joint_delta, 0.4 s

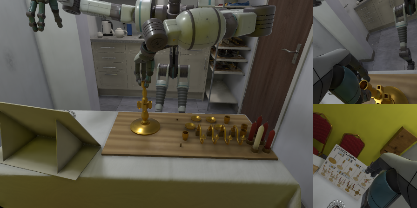R joints 32 97 14 113 89 -73 26, 605 -509 488, 0 0 -100, 100 0 0, 119, tips 21 -14 152, 30 130 154, 6 130 155. L joints 118 24 -96 91 128 -74 -79, 623 -82 257, 1 -1 -100, 76 65 0, 17, tips 21 -40 152, 33 -78 154, 8 -77 154. Torso joints 453. Base. Camera 1419 96 565, -88 -14 -46, -16 99 1

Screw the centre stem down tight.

R503496499501498497500500 L515377478404475224100486t502476491i498511497m500513495 B500500500
